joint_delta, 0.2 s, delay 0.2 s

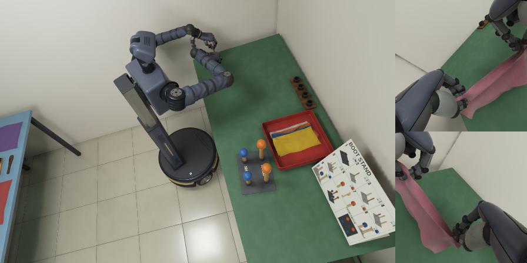R joints 75 7 -88 103 32 -106 98, 510 48 148, 13 -6 -99, 97 -19 14, 0, tips 13 36 124, 24 45 124, 6 50 123, -10 43 56, -22 42 51. L joints 49 52 -48 104 64 -58 3, 582 204 148, 13 -6 -99, -78 61 -14, 0, tips 17 -42 123, 23 -56 125, 6 -56 125, -11 -43 56, -22 -42 51. Torso joints 695. Base. Camera -145 -1153 1489, 14 52 -84, 80 -56 -21

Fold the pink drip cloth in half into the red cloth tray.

R504503509497508501492500t503516494i497494497m500497499r500500500l501499501 L511492500491505488497500t500489496i499507498m500507497r500500500l500500500 B500500500
